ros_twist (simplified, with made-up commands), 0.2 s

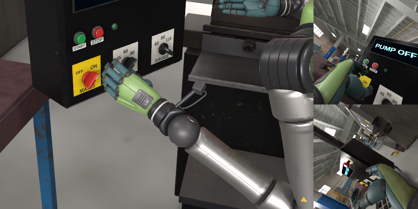R 403 -122 1190, -10 98 15, 99 10 -2, 96, tips 15 -12 123, 21 106 124, 4 106 125, -13 107 122, -28 104 102. L 456 279 1100, 90 -43 0, -35 -73 -58, 39, tips 15 -22 124, 21 -75 125, 4 -77 125, -12 -79 122, -27 -81 109. Camera -354 1070 1686, 57 -64 -52, -73 -68 4

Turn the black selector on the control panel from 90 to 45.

right_twist: {linear: {x: 0.000, y: 0.000, z: 0.000}, angular: {x: 0.00, y: 0.00, z: 0.00}}
right_gripper: {position: 0.096}
right_thumb: {thumb_x: 0.000, thumb_y: 0.000, thumb_z: 0.000}
right_index: {index_x: 0.000, index_y: 0.000, index_z: 0.000}
right_middle: {middle_x: 0.000, middle_y: 0.000, middle_z: 0.000}
right_ring: {ring_x: 0.000, ring_y: 0.000, ring_z: 0.000}
right_little: {little_x: 0.000, little_y: 0.000, little_z: 0.000}
left_twist: {linear: {x: 0.008, y: -0.153, z: -0.065}, angular: {x: 0.41, y: -0.15, z: 0.56}}
left_gripper: {position: 0.048}
left_thumb: {thumb_x: 0.000, thumb_y: 0.000, thumb_z: 0.000}
left_index: {index_x: 0.000, index_y: 0.000, index_z: 0.000}
left_middle: {middle_x: 0.000, middle_y: 0.005, middle_z: 0.001}
left_ring: {ring_x: 0.000, ring_y: 0.000, ring_z: 0.000}
left_little: {little_x: 0.000, little_y: 0.000, little_z: 0.000}
